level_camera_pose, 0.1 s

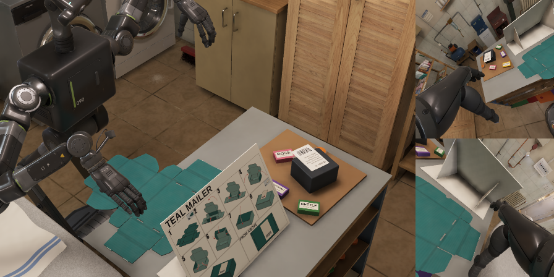R -270 1258 1149, 8 99 -7, 82 -11 -57, 96, tips 15 -36 106, 21 129 107, 4 131 108, -13 131 105, -31 125 83. L -61 1023 1689, 0 100 0, -82 0 58, 96, tips 15 12 123, 21 -106 124, 4 -106 125, -13 -107 122, -28 -104 102. Base. Camera 2279, -1 66 75, 100 1 0
R432815537508599493582489443096t500500500i500500500m500500500r500500500l500500500 L485756672500600500418500558096t500500500i500500500m500500500r500500500l500500500 B500500500

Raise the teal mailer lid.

R428818538502600498579498438096r500500499l500500499
